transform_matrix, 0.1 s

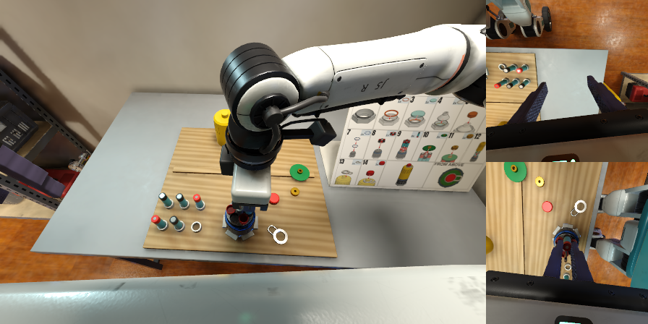R 298 -22 961, 0 0 -100, -99 11 0, 18. L 300 373 1025, 0 0 -100, -9 100 0, 86. Base. Head -2 55. Camera 142 -3 1323, 57 -2 -82, -4 -100 0
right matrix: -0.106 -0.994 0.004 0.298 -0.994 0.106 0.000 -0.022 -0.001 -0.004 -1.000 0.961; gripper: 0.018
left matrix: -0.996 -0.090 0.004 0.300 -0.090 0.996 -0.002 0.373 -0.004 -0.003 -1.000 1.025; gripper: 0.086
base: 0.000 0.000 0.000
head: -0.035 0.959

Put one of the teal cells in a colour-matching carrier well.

right matrix: -0.106 -0.994 0.003 0.298 -0.994 0.106 0.001 -0.022 -0.001 -0.003 -1.000 0.961; gripper: 0.032
head: -0.033 0.958
